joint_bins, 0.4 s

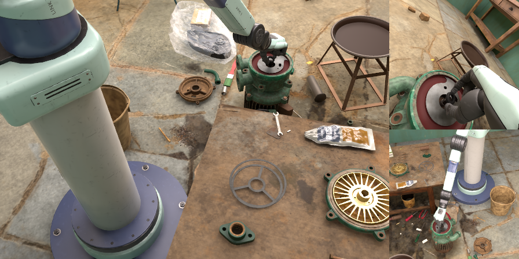R joints -7 114 -6 33 -7 -13 13, 715 75 322, 15 2 -99, 98 11 15, 12, tips 15 28 124, 15 65 126, 7 45 65, -10 42 58, -22 41 53. Camera -54 -648 1187, 32 55 -77, 82 -57 -6

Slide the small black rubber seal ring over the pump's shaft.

125 130 123 130 140 119 124 0 128 128 128 128 128 128 128 128 128 128 128 128 128 128 128
